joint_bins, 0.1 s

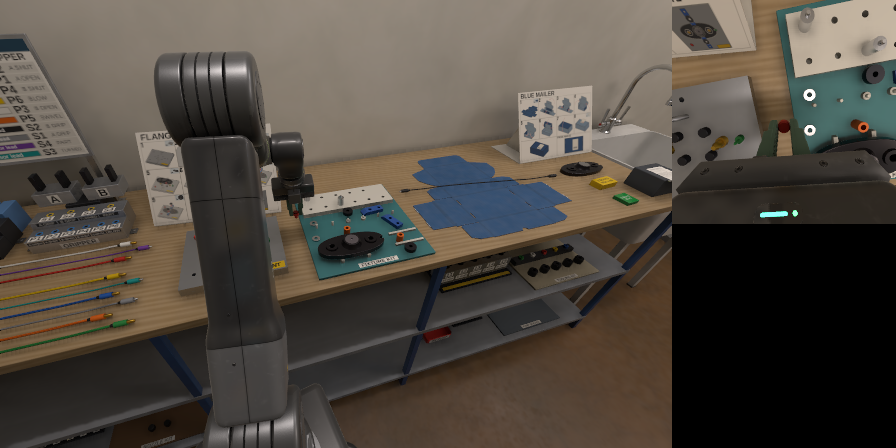R joints 18 38 77 0 52 -4, 589 -244 104, 20 -6 -98, -26 -97 1, 16. Torso joints 454. Camera -92 -39 627, 69 -35 -63, -45 -89 0

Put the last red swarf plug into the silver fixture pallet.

118 122 138 127 122 136 19 128
